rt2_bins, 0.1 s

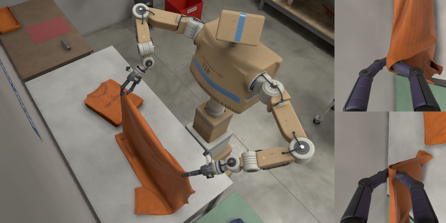R 493 -293 376, 74 0 -68, -68 1 -74, 0, tips 0 -5 148, 0 7 145. L 512 294 378, 70 -50 -52, -60 -2 -80, 0, tips 0 3 145, 0 -7 148. Base. Camera 888 606 1558, -36 -45 -82, -80 60 3

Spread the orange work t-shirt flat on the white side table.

0 119 129 120 128 132 128 254 128 128 128 128 128 128 120 128 120 126 133 126 255 128 128 128 128 128 128 128 128 128
